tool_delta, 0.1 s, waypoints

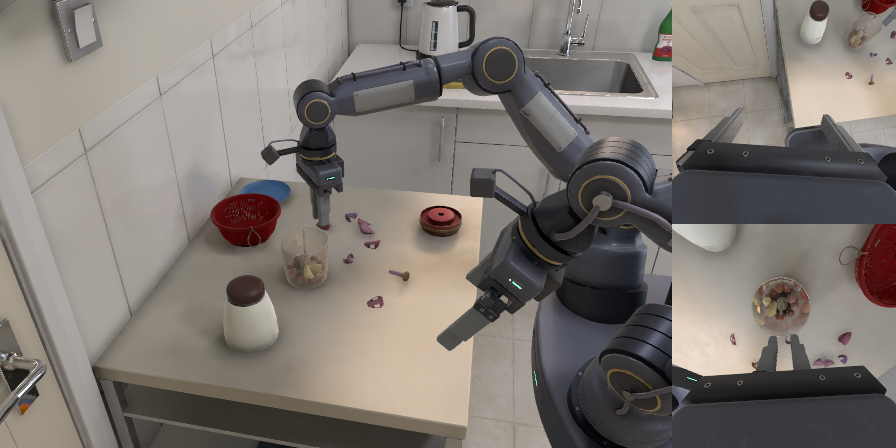R -49 597 983, 0 100 0, -41 0 91, 18. L 134 460 547, -49 84 24, 43 0 90, 110. Base. Camera 1610, -2 53 85, 100 3 0

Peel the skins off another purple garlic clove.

R474564519500500465494 L501500500500500500500 B500500500
